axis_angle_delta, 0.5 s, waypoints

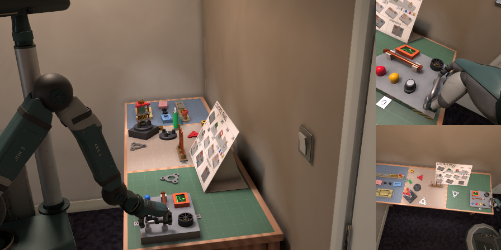R -56 479 61, -36 11 -93, 28 96 0, 52, tips 15 1 124, 15 93 125, 7 44 74. Base. Camera 1069 148 867, -86 35 -36, 39 92 -4

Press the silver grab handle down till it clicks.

position: -0.1 -0.3 4.7; rotation: 0.25 -0.62 0.74 15.3; gripper: 5.2; thumb: 0.0 0.0 0.0; index: 0.0 -0.1 0.0; middle: 0.0 0.0 0.0
base: 0.0 0.0 0.0
